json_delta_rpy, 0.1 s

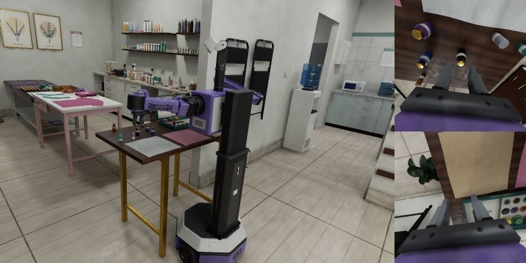R 329 -359 182, 0 0 -100, 0 100 0, 50. L 492 302 91, 26 0 -97, 0 100 0, 40. Base. Camera -880 1212 579, 63 -71 -31, -73 -68 7

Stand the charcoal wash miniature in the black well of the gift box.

{"left": {"position": {"x": -0.3, "y": 0.0, "z": -6.9}, "rotation": {"roll": -0.1, "pitch": -0.3, "yaw": 0.0}}}
